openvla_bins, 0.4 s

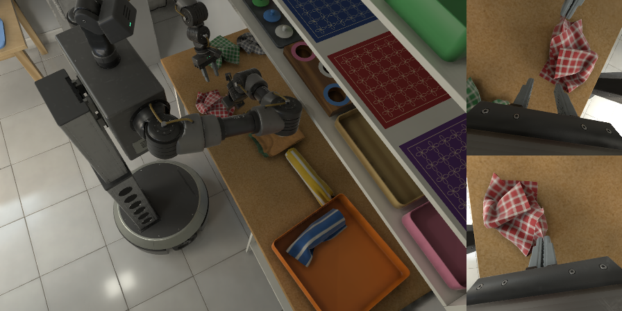R -2 -225 1517, -11 11 99, 81 -57 15, 2. L -96 -357 1559, 22 67 71, -76 57 -30, 42. Base. Camera 2175, 2 -44 -90

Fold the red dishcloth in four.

150 137 100 137 141 130 0 128 128 128 128 128 128 97 128 128 128
